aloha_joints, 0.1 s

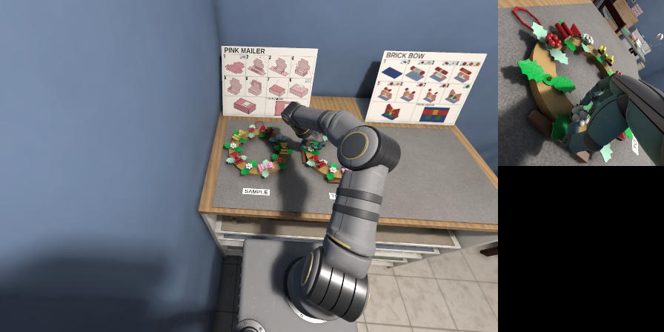R joints 21 52 40 80 -68 81 128, 549 -61 888, 0 0 -100, -3 -100 0, 19, tips 14 17 90, 14 61 91, 5 36 60. Torso joints 542. Base. Camera 13 163 1504, 58 3 -81, 6 -100 0
[0.369, 0.909, 0.699, 1.397, -1.195, 1.422, 2.242, 0.24, 0.014, 0.017, 0.090, 0.014, 0.061, 0.091, 0.005, 0.036, 0.060, 0.542, 0.000, 0.000, 0.000]

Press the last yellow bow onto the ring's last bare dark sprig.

[0.399, 0.854, 0.726, 1.421, -1.184, 1.432, 2.196, 0.22, 0.014, 0.020, 0.090, 0.014, 0.059, 0.091, 0.005, 0.037, 0.062, 0.542, 0.000, 0.000, 0.000]
